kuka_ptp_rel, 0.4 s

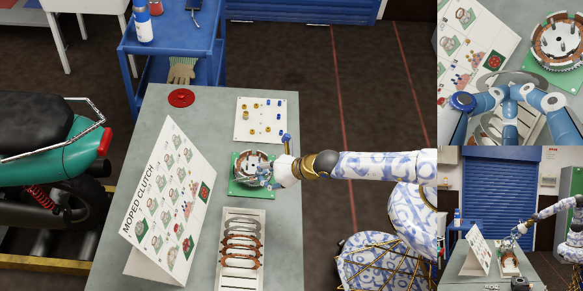R joints -52 45 -68 113 -139 -13 -9, 613 -109 194, 53 -48 -69, -71 20 -68, 0, tips 0 -7 146, 6 3 146, -8 5 146. Torso joints 507. Base. Camera 835 617 1212, -9 -64 -76, -99 15 -1

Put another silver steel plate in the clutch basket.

PTP_REL {A1 -1.43, A2 3.66, A3 0.68, A4 6.78, A5 -3.08, A6 14.56, A7 -5.35}
SET_torso({t1 -1.0})
